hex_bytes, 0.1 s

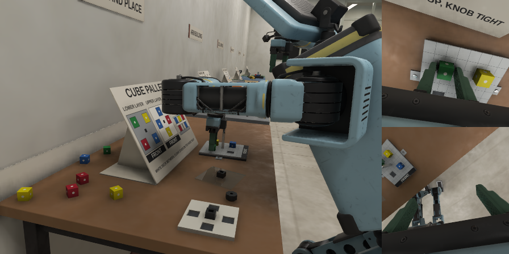R 378 21 1191, 0 100 0, 65 0 76, 110. L 102 324 1011, -2 100 1, 26 -1 97, 34. Base. Camera 352, 1 24 97, 100 -5 0

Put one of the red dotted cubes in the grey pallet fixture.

8008008008008008000008018017AD800800800A52800800800
